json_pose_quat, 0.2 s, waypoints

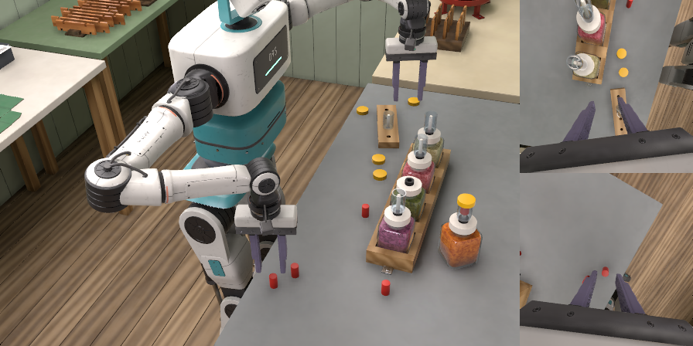R 282 -375 65, 0 0 -100, -95 -31 0, 44. L 433 252 181, 1 0 -100, -95 -32 -1, 54. Base. Camera 744 -1269 1096, -37 71 -61, 91 41 -8
{"right": {"position": [0.282, -0.375, 0.065], "rotation": [0.001, -0.811, 0.586, 0.002], "gripper": 0.044}, "left": {"position": [0.433, 0.252, 0.181], "rotation": [0.002, -0.814, 0.581, -0.005], "gripper": 0.054}, "base": [0.000, 0.000, 0.000]}

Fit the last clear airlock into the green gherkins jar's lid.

{"left": {"position": [0.402, 0.283, 0.159], "rotation": [0.000, -0.814, 0.581, -0.002]}}
